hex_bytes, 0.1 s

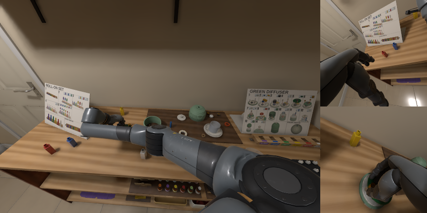R -274 548 476, 1 100 0, 56 0 83, 23, tips 16 26 124, 25 66 125, 6 66 125, -13 41 67. L -548 320 72, -1 100 -1, 43 0 -90, 96, tips 17 13 122, 29 -106 123, 6 -107 125, -18 -107 121. Base. Head -25 38. Camera 611, 0 62 79, 100 0 0

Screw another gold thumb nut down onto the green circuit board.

7CC82B72A800800800C908008008007FA7E97FB8007F17F6800800800800800800800800800000800800800800800800800800800800800800800800800800800
